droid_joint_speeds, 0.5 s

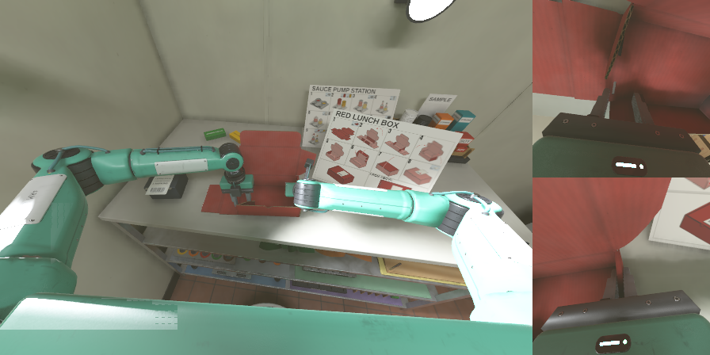R joints 64 34 -89 117 -160 84 -95, 593 -98 49, 71 -1 -70, 1 -100 2, 9. L joints 78 37 -95 105 87 -78 68, 516 116 32, -13 -10 -99, 2 -99 10, 42. Torso joints 689. Base. Head 3 47. Camera 132 4 599, 68 4 -74, 5 -100 0

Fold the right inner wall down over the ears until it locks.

[0.00, 0.00, 0.00, 0.00, 0.00, 0.00, 0.00, 0.94, 0.02, 0.18, 0.02, 0.03, -0.04, 0.02, -0.15, 0.62, -0.002, 0.000, 0.000, 0.002, 0.00, 0.00]
